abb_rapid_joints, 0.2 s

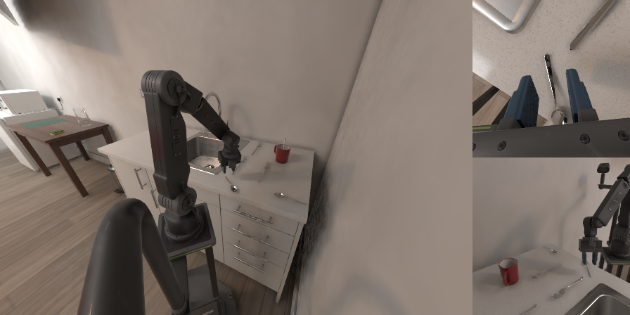R joints -43 1 132 22 37 114, 230 209 71, -1 30 -95, 100 4 0, 35. Camera 50 -415 502, 29 82 -50, 94 -33 0
MoveAbsJ [-43.0,1.4,132.1,22.0,37.1,114.2], vmax, fine, tool0;
g_MoveTo 35.4;

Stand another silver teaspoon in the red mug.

MoveAbsJ [-44.0,1.2,132.7,20.1,37.2,115.6], vmax, fine, tool0;
g_MoveTo 38.9;
